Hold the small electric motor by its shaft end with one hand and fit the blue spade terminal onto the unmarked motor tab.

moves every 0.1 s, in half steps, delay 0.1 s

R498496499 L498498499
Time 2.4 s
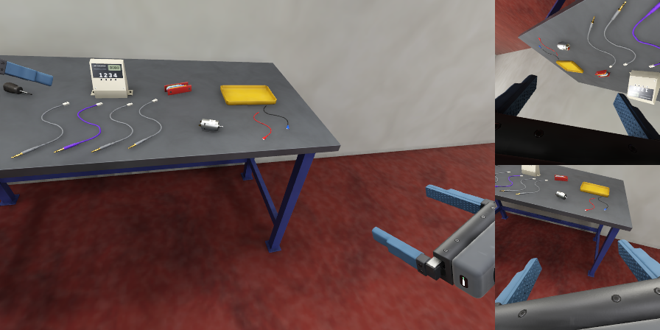C541 R573573315466544583579466551110e585617164 L401573386561555558422526557110e247572330

R496500509 L505502503498498501500
R494508526498502501500 L516506512496494499500
R494514549496506501500 L529512523491490498500
R491518570494508502500 L540518533485484498500
R492518572494508502500 L542518535483482498500
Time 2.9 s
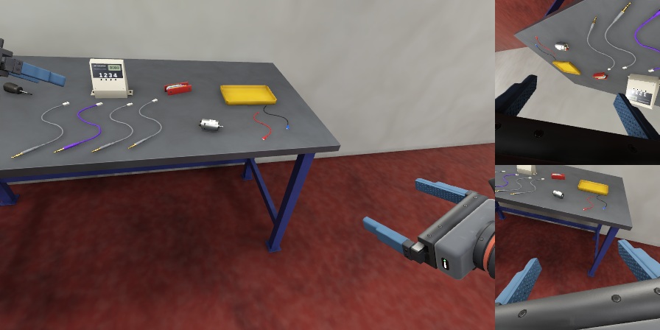C541 R572576326468546583581468549110e590608168 L407576391557559558418530549110e256579340

R493514560494508502500e536422528 L537514530485484498500
R492512550494508502500e529438534 L531510523487484497500
R492510550496508501500e515496558 L531510523487484499500
R490512558494508502500e498568596 L534512526485482498500
R490514571492510502500e491584616 L540514533481478497500
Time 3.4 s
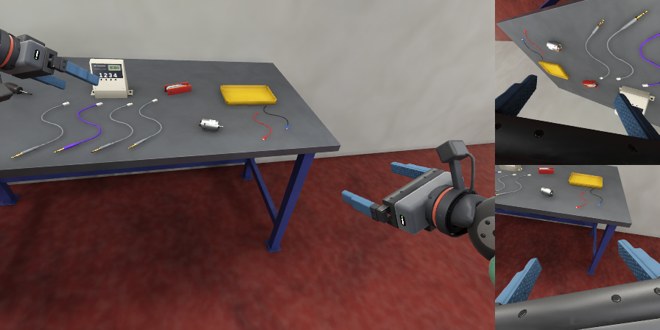C541 R571581342473550582585472545110e596602181 L417580399549566557413537531110e273586354

R490516579493512504493e491564616 L545516538479476497496
R488516580492512502500 L547516539477474498500
R487514578490512503485 L545514536477474498495
R487510578490512503500 L544510534477474498500
R488512580490514503493 L546512533474472496496
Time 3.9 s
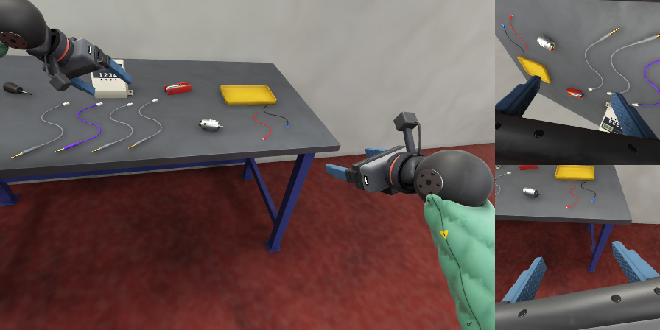C541 R569586364480556580590479538095e594613209 L430585410537577552410543501101e294591367

R489514577490514503500 L546514535474472496500
R489516577490514503493 L545512536476472496496
R490514573490514503500 L542512535477472498500
R490512571490514503492 L542512533475472498495
R490512571490514503500 L543512532474472496500
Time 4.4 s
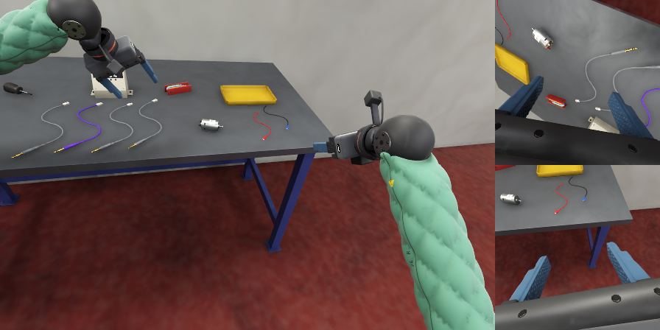C541 R567591385488563576595485528073e589616233 L443589419527588540415541468088e316594376

R490514571490512503493 L543510530476472496496
R490514571490512503500 L543512530476472496500
R490512571492514502493 L543512530476472496496
R490512567492514502500 L541512529477474498500
R490514567490514503492e460502585 L541510529477474498495
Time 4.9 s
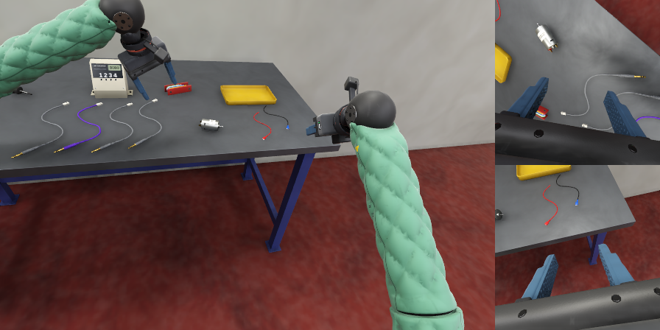C541 R565596405494570572598490518059e583616254 L455593428521595525428532438080e335595380

R490514567491512504500 L540510527474472496500e569496511
R489516567491512504493 L540512527476472496496e567488511
R490516567490514503500 L540512527476472496500e568492509
R490514565490514503493 L542514526474474496496e566488508
R489516563490512503500 L540514527476474496500e558474510
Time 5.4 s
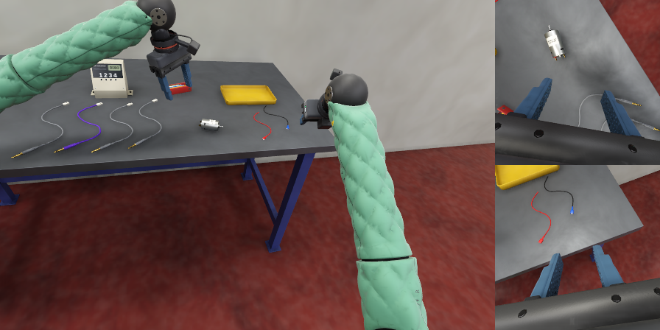C541 R564601423499576565600495507037e573614274 L467598436519598506447516416067e351593382

R489518563490512503492 L540512527477472498495e562476507
R489518563492514502500 L540516525477472498500
R492522564492514502493 L543518524476472496496
R493524562490512503500 L541520522476472496500
R491526562490512503500 L541522522476474496500
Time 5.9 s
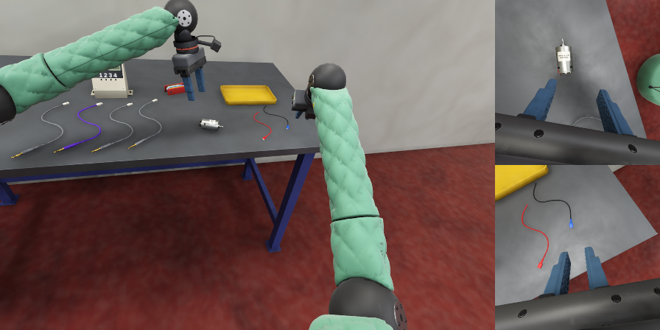C541 R562608441504582557600498495022e563608291 L479603443522597489471495404058e366590383

R491528562490514503500 L540526520476474496500
R490532558492514502500 L538530519477474498500
R493536553492512502500 L538534517479474497500
R495540545494508500500 L532538512485480498500
R494544541496506499500 L527542507491488498500
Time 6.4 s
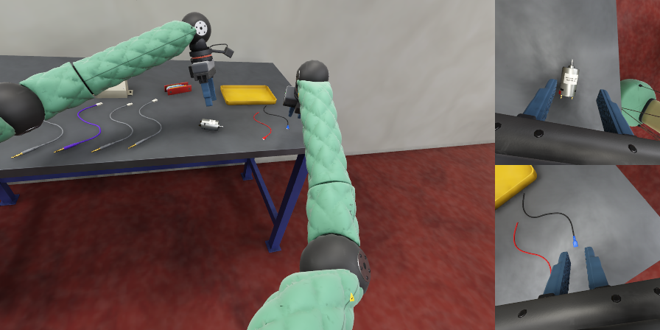C541 R561619457508587550599500485022e550602306 L489612449528593475493476403058e381591381

R497540528 L518540504
R498534517 L508534500
R500522506 L505520497
hold
L499498498
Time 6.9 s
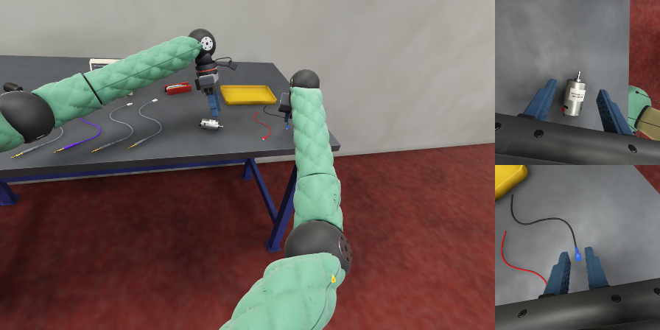C541 R561627462509587549599500484022e546602309 L493620449529592474494475403058e384594379

hold
R498496499
hold
hold
R495494497 L497494497
R495492497 L497494495
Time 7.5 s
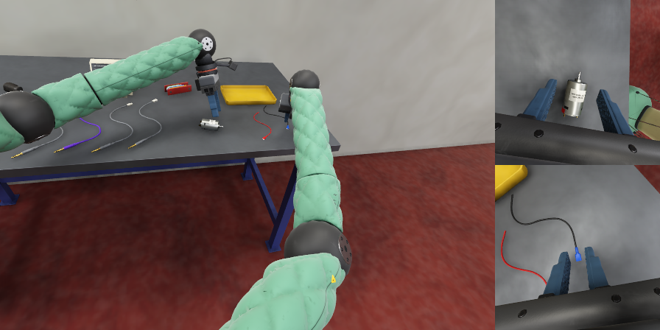C541 R560627462509587549599500484022e546602309 L493620449529592474494475403058e384594379

hold
L497496497
hold
hold
R498502501 L499506496
R499512502501498502500 L502520491498498499500
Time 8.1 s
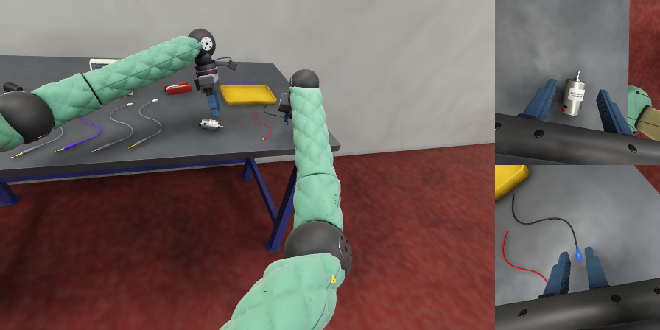C541 R560627462509587549599500484022e546602310 L492621449529592474494475403058e383595379

R497518505 L503530489
R498520507502498499500 L503532489
R497518505 L501528489
R499516502 L499526490
R498510501 L500518492
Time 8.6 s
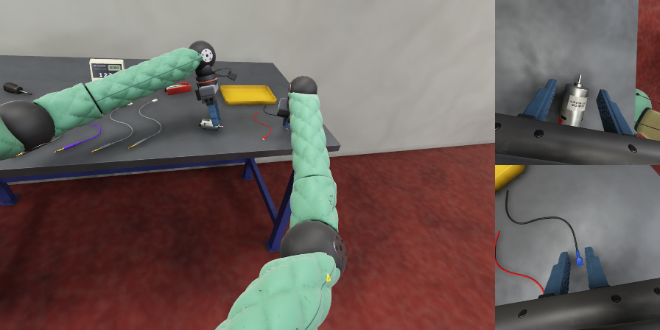C541 R560633464507586550599500485022e544603310 L493630447530592473495474404058e383600378

R499506498 L498512492
R499502498 L498506494
Re471494522
hold
hold
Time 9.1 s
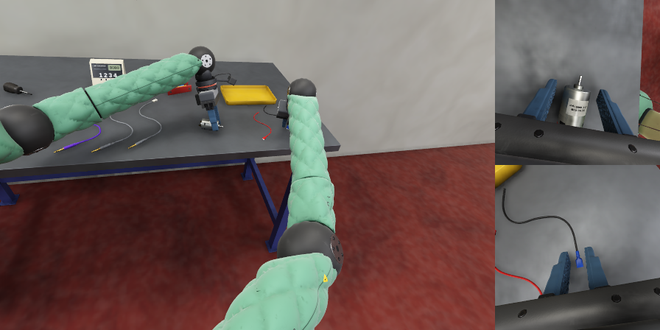C541 R560634464507586550599500485022e543604311 L493632446530592473495474404058e383602377

hold
R499500498500500500478 L499496498500498500460
L499496498500498500460
L498498499500500500460
L498498499500500500460
L499496498500500500490
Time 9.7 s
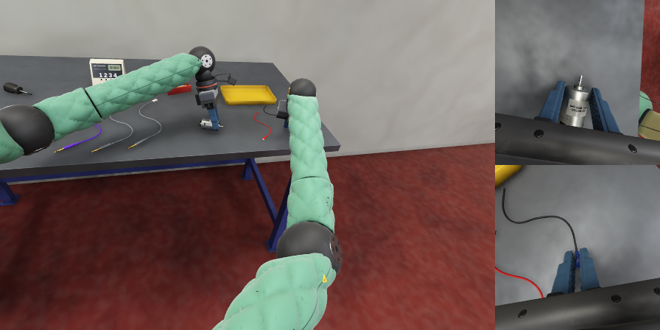C541 R560634464508586550599500485009e543604311 L493632446530592473496474404035e383602377

L499496498500500500490
L499496498500500500490
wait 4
R501484498 L495486497e515486500
R505464497 L493474496e511480503
R504438493 L493454496
R498422486502496499500 L495442495499500498500
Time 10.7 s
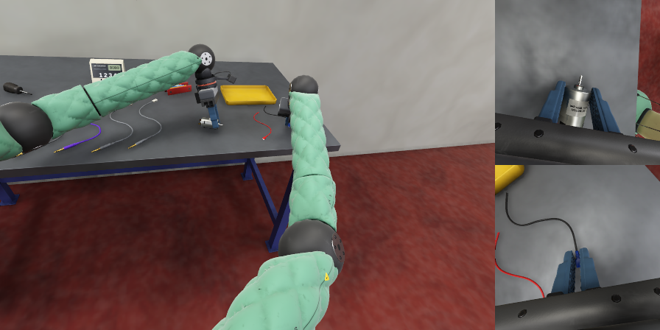C541 R561628464508586550599500485009e545601311 L493628446530592473496473404035e381600378

R486424479507484494500 L497438497497498497500
R477430475510472489500 L499442496495494495500
R472444472511468487500 L503452497493492496500
R468452473513468488500 L504460499493494496500
R466460472513468488500e512520482 L506460498492494494500
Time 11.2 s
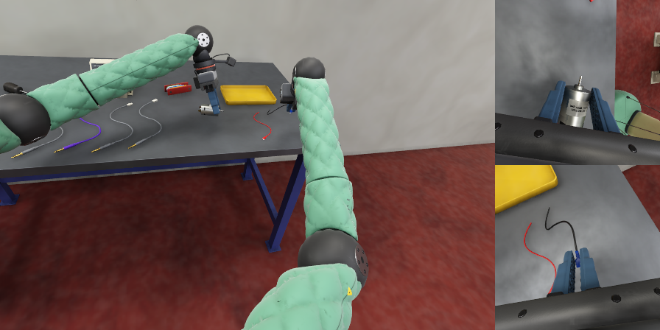C541 R556611457503581558599491507009e553602303 L493615445534589471499469405035e382596379

R463462470513466486500 L507462496492494494500
R461466471513466486500 L507466496493494496500
R461468471513468486500 L507468496493494496500
R461470471513468488500 L508470498492492494500
R460474473513468488500 L508472498492492494500
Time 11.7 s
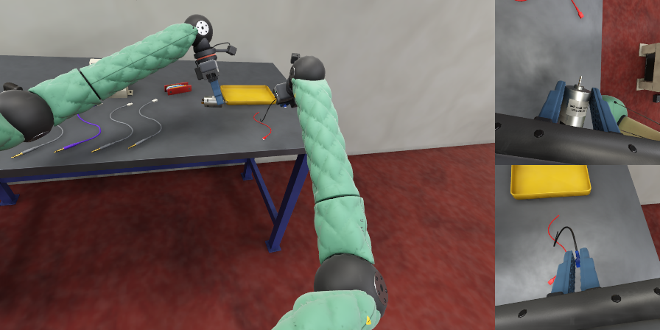C541 R546603450494574567591476534009e560607295 L496606445540585467503462407035e384594379

R459476471513466486500 L506472498492494494500
R458476472513468486500 L508474498493494496500
R459476471513468486500 L508474498492494494500
R458480474511466487500 L508474498492494494500
R458482474511468487500 L506476498493492496500
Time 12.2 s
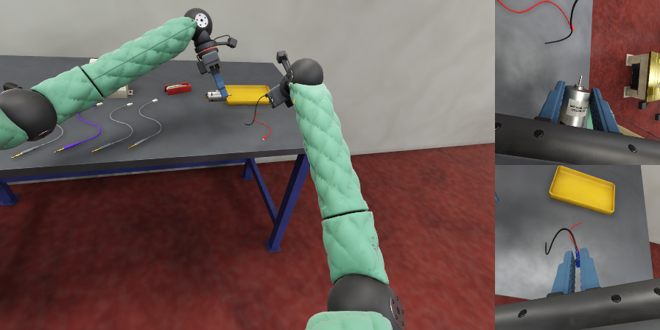C541 R535598443482567572573460555009e565609288 L499600445547580463506455411035e386592379

R458482472513468488500e498516494 L508476498493492496500
R456482474513468488500 L507476496492494494500
R457484476513468486500 L507476496492494494500
R459484476513468486500 L508478498492494494500
R458484474513466486500 L508478498492492494500e522484498
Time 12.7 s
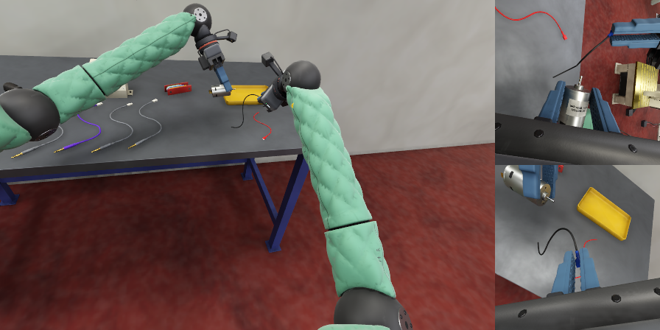C541 R525594436469561573548444568009e567611284 L502595445553575461510449415035e388592379

R458486474513466486500 L508478498493492496500e522482498
R457486476511468487500 L508478498493494496500e524482496
R455488477511468487500 L509480496492494494500
R455486479513468486500 L508480498492494494500
R458488480513468488500 L506482498492492494500
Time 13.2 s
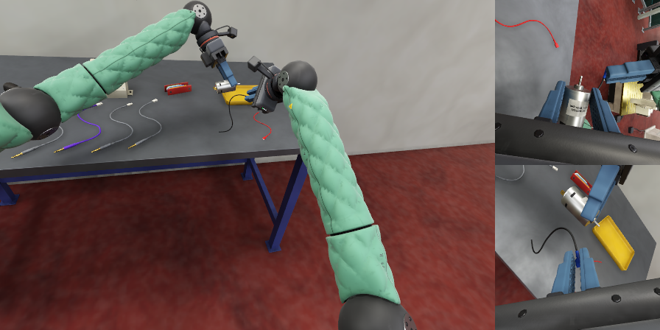C541 R514591430455558568519432571009e568612282 L505591445559570459513442419035e389591379

R458488480513466488500 L507480496492492494500
R460488480513468486500 L505482497493494496500
R458488482513468486500 L507482496492494494500
R459488486511468487500 L507482496492492494500
R459490486513468486500 L507484496492492494500
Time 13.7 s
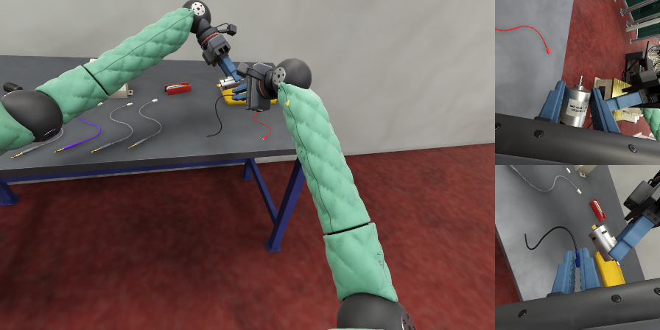C541 R503589426443557559489423563009e567611284 L507587444565564458515436425035e390593378

R462490489513468486500 L505484497492494494500
R463490491513468486500 L505484495492494494500
R466488496511470487500 L505486495492494494500
R469488500510472489500 L505488495493494496500
R475490507508478490500 L503488495493494496500
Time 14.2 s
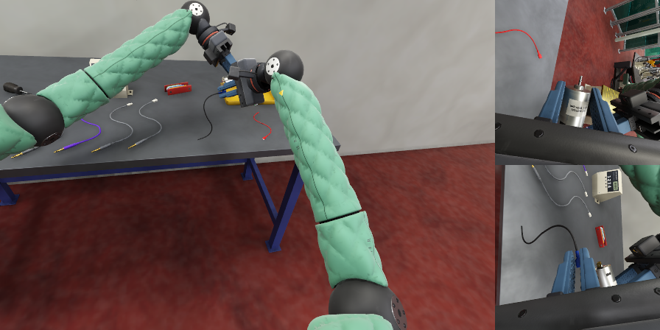C541 R494587425434558548463420547009e564609289 L510585444570558458516430431035e390595378

R480492511506484492500 L498488494495494495500
R485490521505490495500 L496492493495496497500
R492492525 L496492493498498499500
R496494516 L497494495
R497496505
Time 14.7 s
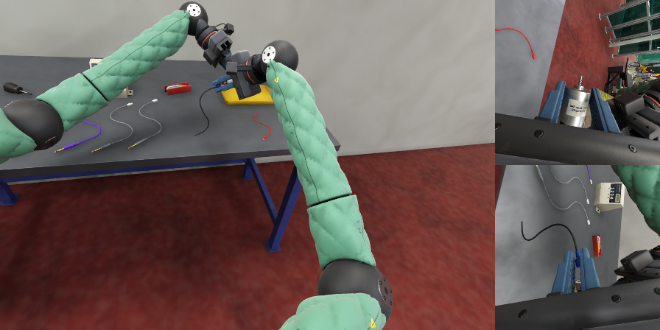C541 R492586430433560544456420541009e560606295 L510583443573555459517427433035e389597377

L497496497
hold
hold
hold
hold
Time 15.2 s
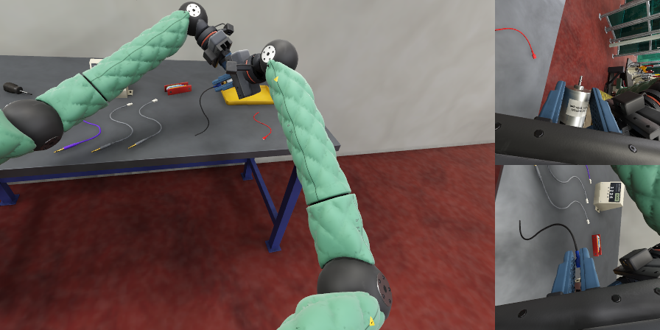C541 R491586430433559545457420541009e560606295 L510583442573555459517427433035e389598377

hold
hold
hold
hold
hold
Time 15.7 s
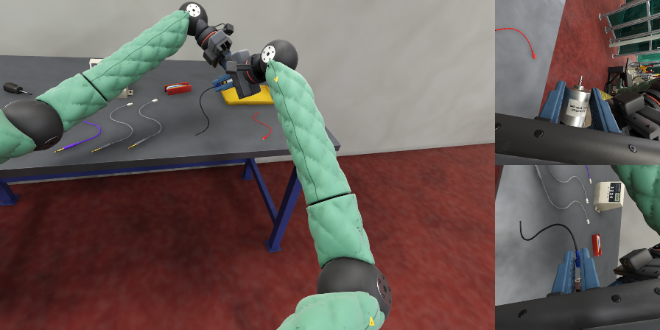C541 R491586430433559545457420541009e560606295 L510583442573555459517427433035e389598377

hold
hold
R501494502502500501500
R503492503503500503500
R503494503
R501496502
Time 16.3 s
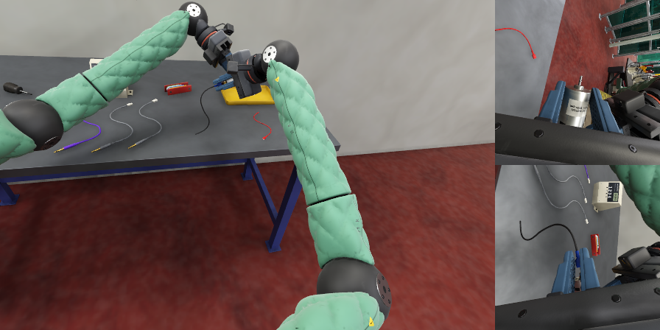C541 R492585431432558545458419540009e560606295 L510583442573555459517427433035e389598377

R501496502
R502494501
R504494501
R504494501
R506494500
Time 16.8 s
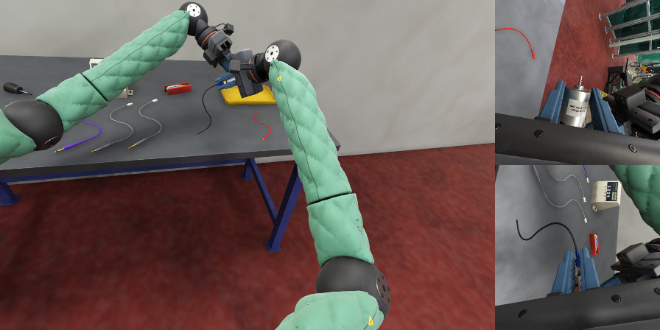C541 R493585431432558545458419540009e560606296 L510583442573555459517427433035e389598377

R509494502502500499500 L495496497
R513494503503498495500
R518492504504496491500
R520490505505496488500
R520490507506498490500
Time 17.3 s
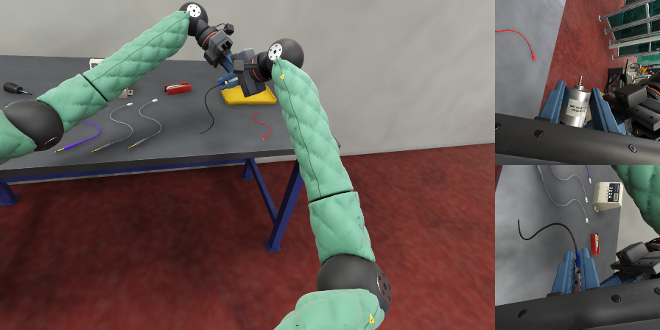C541 R495585432432560543453420538009e560604297 L510583443574554460517427433036e390598377

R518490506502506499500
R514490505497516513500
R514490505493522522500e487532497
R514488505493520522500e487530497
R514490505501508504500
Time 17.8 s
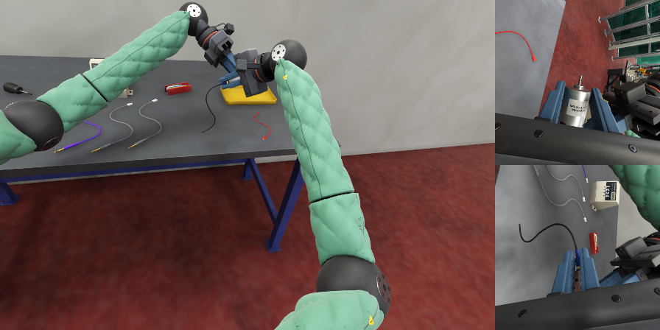C541 R496584432429554545464417543009e559608295 L511583443574554460517427433035e389598377

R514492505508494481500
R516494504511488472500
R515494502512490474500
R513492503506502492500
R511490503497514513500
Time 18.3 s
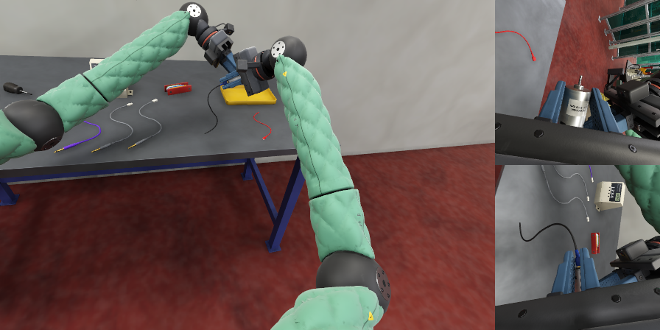C541 R497585432433561542450421536009e560604297 L511583443574554460517427433035e390598377

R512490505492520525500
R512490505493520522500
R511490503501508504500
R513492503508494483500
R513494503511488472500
